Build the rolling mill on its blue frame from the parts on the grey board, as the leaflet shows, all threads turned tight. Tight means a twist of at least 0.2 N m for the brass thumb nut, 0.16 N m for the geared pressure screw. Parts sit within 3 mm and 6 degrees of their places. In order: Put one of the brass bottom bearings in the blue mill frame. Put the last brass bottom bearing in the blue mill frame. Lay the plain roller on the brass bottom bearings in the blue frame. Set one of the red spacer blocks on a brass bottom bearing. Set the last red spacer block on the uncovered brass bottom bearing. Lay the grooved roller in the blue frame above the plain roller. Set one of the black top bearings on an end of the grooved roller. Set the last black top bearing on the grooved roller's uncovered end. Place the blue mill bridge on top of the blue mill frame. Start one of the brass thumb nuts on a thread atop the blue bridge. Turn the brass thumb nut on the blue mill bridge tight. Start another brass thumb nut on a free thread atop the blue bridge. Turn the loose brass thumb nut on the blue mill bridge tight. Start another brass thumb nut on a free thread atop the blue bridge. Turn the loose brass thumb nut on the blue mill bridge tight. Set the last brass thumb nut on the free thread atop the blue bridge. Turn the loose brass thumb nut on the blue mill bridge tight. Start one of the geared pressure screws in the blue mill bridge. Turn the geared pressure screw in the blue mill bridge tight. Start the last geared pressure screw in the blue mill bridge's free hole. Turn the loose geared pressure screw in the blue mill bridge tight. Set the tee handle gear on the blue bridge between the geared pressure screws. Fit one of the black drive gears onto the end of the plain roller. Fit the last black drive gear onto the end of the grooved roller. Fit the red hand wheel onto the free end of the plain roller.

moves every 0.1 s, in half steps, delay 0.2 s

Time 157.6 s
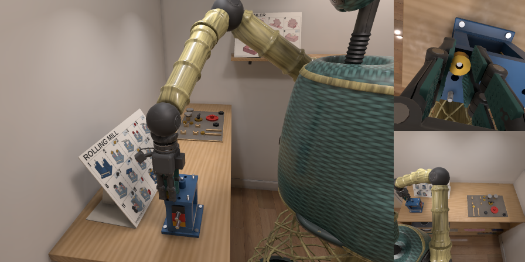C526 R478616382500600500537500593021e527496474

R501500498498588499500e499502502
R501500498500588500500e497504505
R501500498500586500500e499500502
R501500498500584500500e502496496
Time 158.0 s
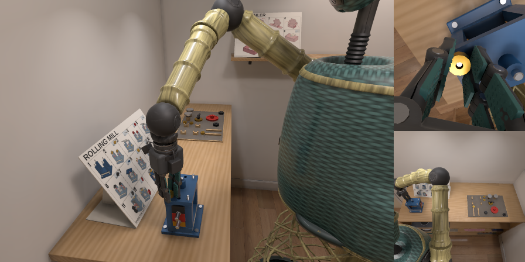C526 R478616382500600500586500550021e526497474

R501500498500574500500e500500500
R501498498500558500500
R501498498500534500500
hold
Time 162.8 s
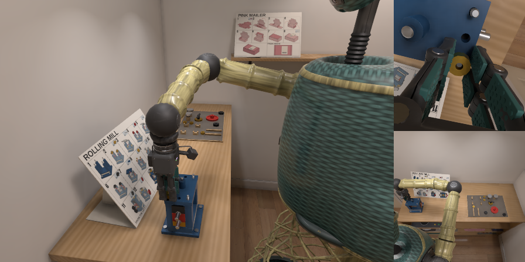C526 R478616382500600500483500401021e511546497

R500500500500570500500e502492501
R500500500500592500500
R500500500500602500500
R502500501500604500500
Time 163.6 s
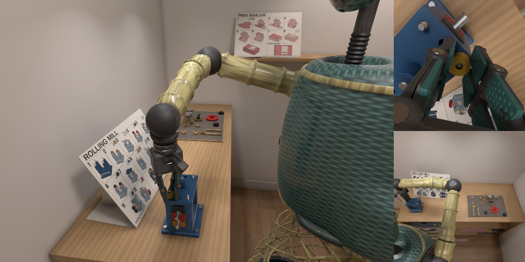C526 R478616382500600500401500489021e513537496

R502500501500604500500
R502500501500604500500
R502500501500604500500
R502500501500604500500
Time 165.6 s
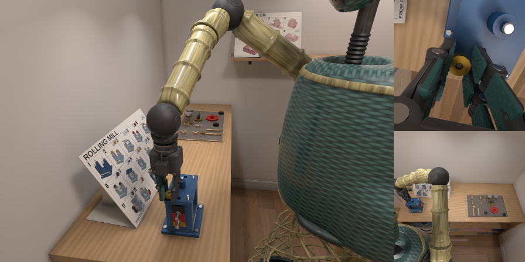C526 R478616382500600500598500478020e527495473

hold
hold
hold
R500500500500498500500
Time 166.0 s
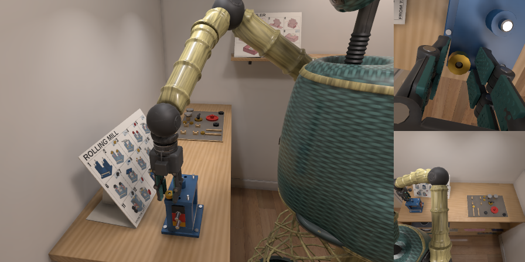C526 R478616382500600500598500479033e527495473

R500498500500480500500
R500500500500458500500
R499500502500430500500
R502500501500408500500
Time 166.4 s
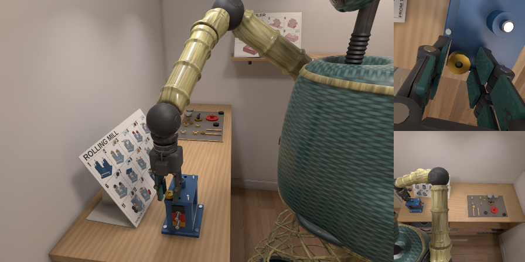C526 R478616382500600500599500489033e526498475

R500500500500400500500
R500500500500398500500
R500502500500398500500
R500502500500398500500
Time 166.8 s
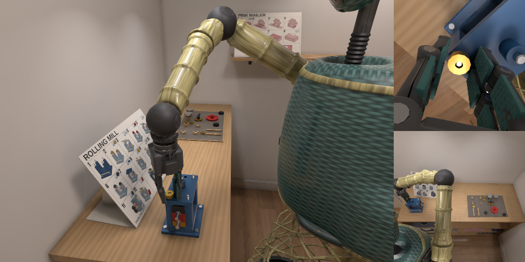C526 R478616382501600500578500563033e521509484

R500500500500398500500
R500500500500398500500
R501500498500396500500
R500500500500398500500
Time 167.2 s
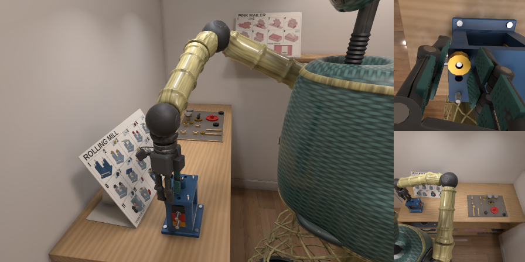C526 R478616382501600500521500598033e517520490

R500500500500398500500
R500500500500398500500
R500500500500398500500
R500500500500398500500
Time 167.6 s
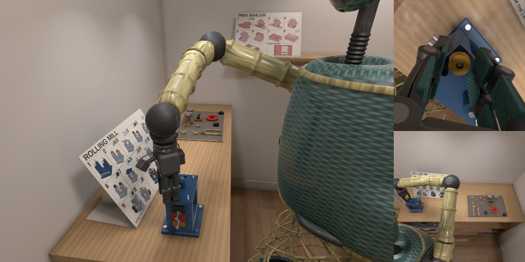C526 R478616382501600500437500578033e514529493

R502502501500398500500
R503502499500396500500
R501500498500398500500
R500500500500398500500
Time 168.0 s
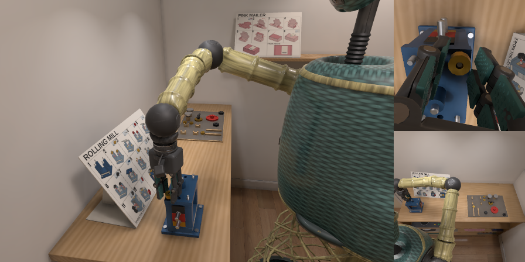C526 R478616382500600500401500511033e513536495

R500500500500396500500
R500500500500396500500
R500500500500398500500
R501500498500400500500
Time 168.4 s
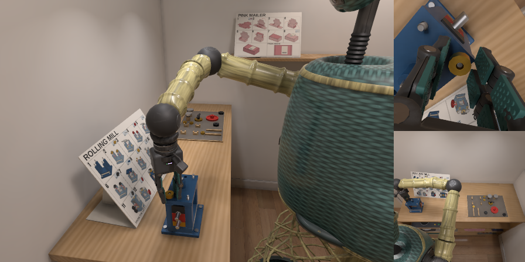C526 R478616382500600500422500437033e512542497

R501500498500418500500
R500500500500440500500
R500500500500466500500
hold
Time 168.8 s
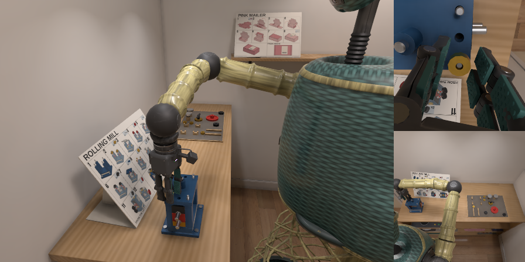C526 R478616382500600500469500405033e511546497

hold
R500500500500500500479
hold
hold
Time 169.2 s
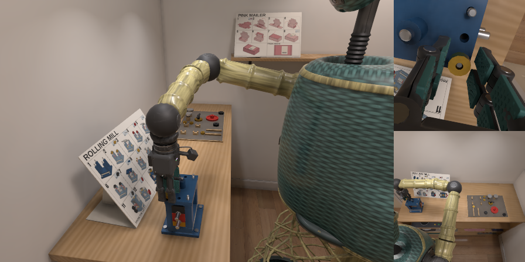C526 R478616382500600500479500402033e511547498

hold
R500500500500502500500
R500500500500520500500
R500500500500544500500
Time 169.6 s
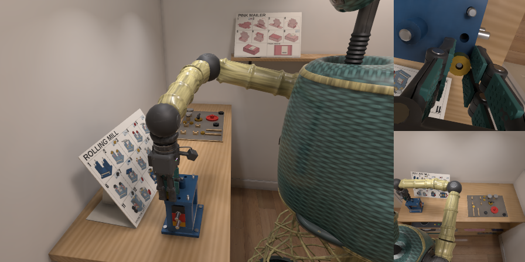C526 R478616382500600500479500402021e511547498

R500500500500570500500e501492498
R500500500500590500500
R500500500500600500500
R502500501500602500500
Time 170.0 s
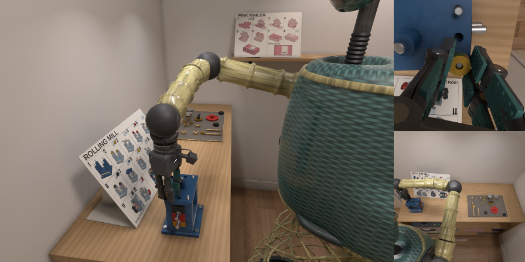C526 R478616382500600500441500419020e511544497

R502500501500604500500
R502500501500604500500
R502500501500602500500
R502500501500602500500
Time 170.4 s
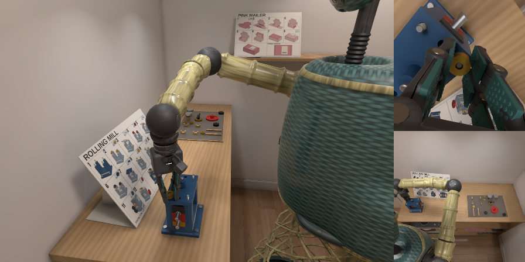C526 R478616382500600500400500494020e513538496

R502500501500604500500
R502500501500604500500
R502500501500602500500
R502500501500602500500
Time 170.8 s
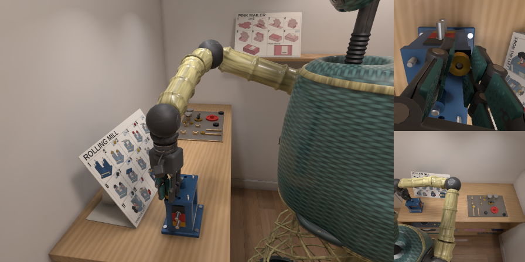C526 R478616382500600500425500566020e514530494

R502500501500604500500
R503500499500604500500
R503500499500604500500
R503500499500602500500
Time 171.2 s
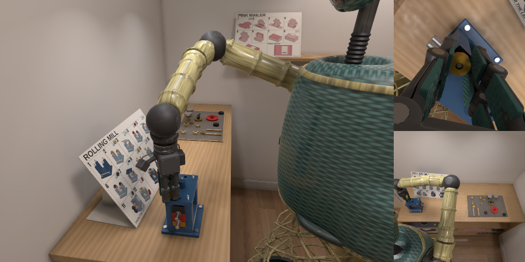C526 R478616382500600500484500599020e516522490

R503498499500602500500
R503498499500602500500
R501498498500604500500
R501498498500604500500
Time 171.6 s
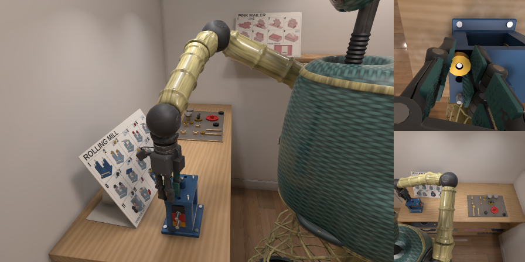C526 R478616382500600500566500575020e520512485

R501498498500604500500
R501498498500600500500
R501498498500584500500
R501498498500560500500
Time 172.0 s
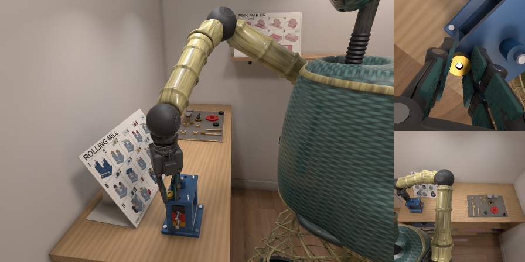C526 R478616382500600500600500506020e524501478

R501498498500534500500
hold
hold
R501498498500498500512
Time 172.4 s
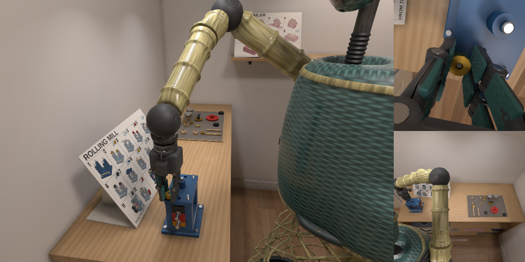C526 R478616382500600500597500477020e526496474

hold
hold
hold
R500500500500498500500
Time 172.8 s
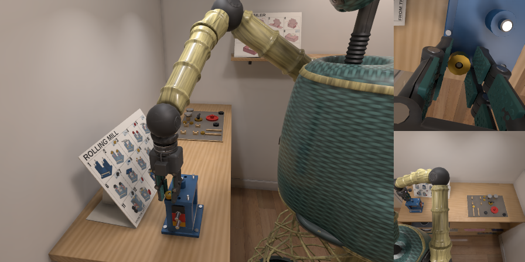C526 R478616382500600500597500477033e526496474

R500500500500480500500
R500500500500458500500
R500500500500432500500
R499500502500408500500
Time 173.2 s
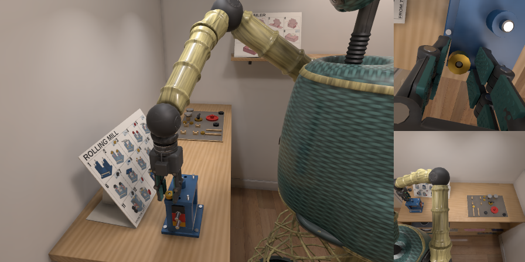C526 R478616382500600500599500488033e525499476

R501500503500400500500
R500500500500398500500
R500500500500396500500
R500500500500396500500
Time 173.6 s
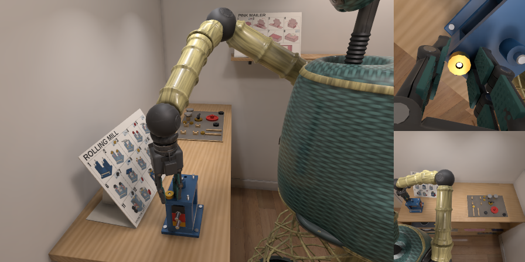C526 R478616382500600500585500553033e520510484

R500500500500398500500
R500502500500398500500
R501502498500398500500
R500500500500398500500
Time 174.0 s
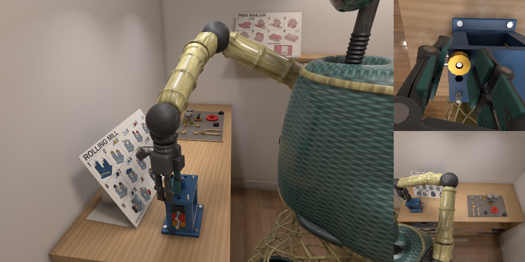C526 R478616382501600500522500598033e517521490

R500500500500398500500
R502500501500398500500
R502500501500398500500
R500500500499396502500
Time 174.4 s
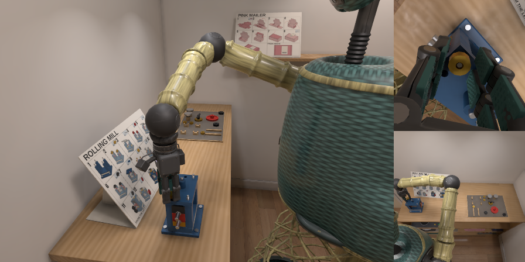C526 R478616382501600500439500579033e514529493

R501502498500398500500
R501500498500398500500
R501500498500396500500
R500500500500396500500
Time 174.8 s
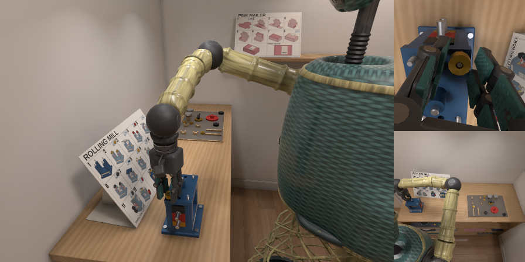C526 R478616382501600500402500522033e513537496

R500500500500398500500
R500500500500398500500
R500500500500398500500
R500500500500400500500
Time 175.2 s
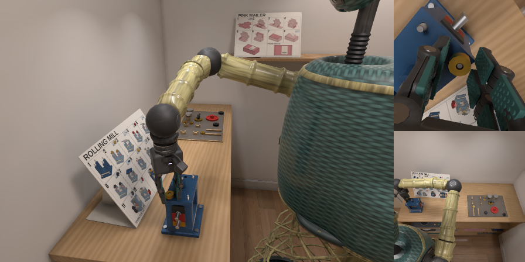C526 R478616382500600500416500446033e512543497

R500500500500418500500
R500500500500440500500
R500500500500466500500
hold
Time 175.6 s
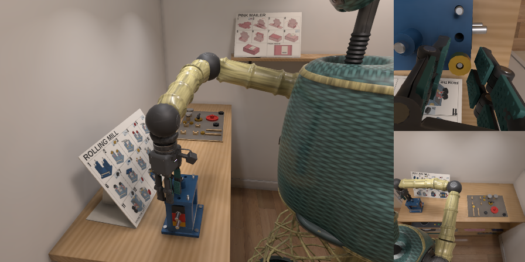C526 R478616382501600500468500405033e511547498

hold
R501500498500500500479
hold
hold
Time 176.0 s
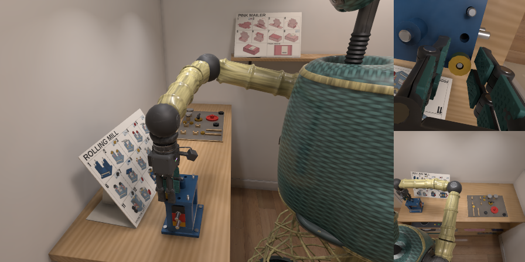C526 R478616382501600500477500403033e511547498

hold
R500500500500504500500e499508502
R500500500502520501500
R500500500502540501500
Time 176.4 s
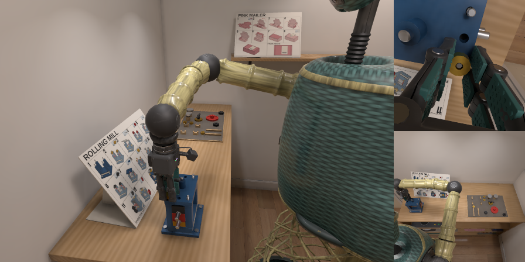C526 R478616382501600500477500403021e511548498

R500500500500566500500
R500500500500588500500
R500500500500598500500
R502500501500600500500
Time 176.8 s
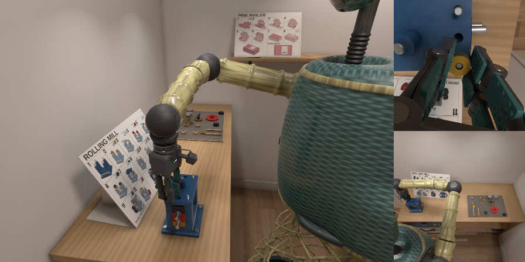C526 R478616382501600500442500419020e511545497

R502500501500600500500
R502500501500600500500
R502500501500600500500
R502500501500600500500e505474494
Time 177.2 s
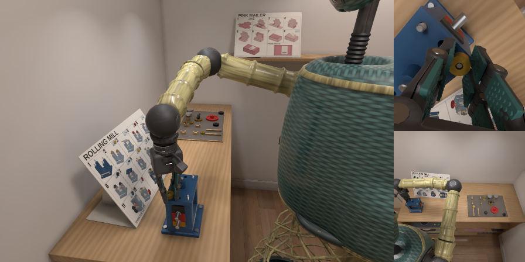C526 R478616382500600500400500491020e512538496

R502500501500600500500
R502500501500600500500
R502500501500598500500
R502500501501598498500
